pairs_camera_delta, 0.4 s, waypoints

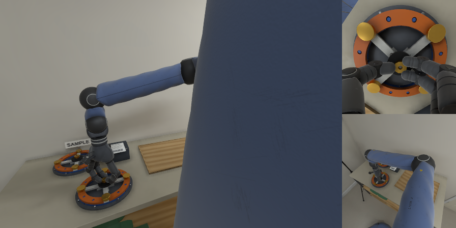R -285 289 665, 1 96 26, -92 -9 38, 12, tips 0 -18 158, 15 16 160, -15 16 160. Base. Camera 491, -1 -97 -26

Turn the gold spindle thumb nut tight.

position x=-1 y=+1 z=+0 rotation rx=+0.3 ry=+32.2 rz=+8.8 grip=-12 thumb thumb_x=+0 thumb_y=+11 thumb_z=-6 index index_x=+0 index_y=-9 index_z=-4 middle middle_x=+0 middle_y=-9 middle_z=-5 | base forward=+0 left=+0 turn_left=+0.0
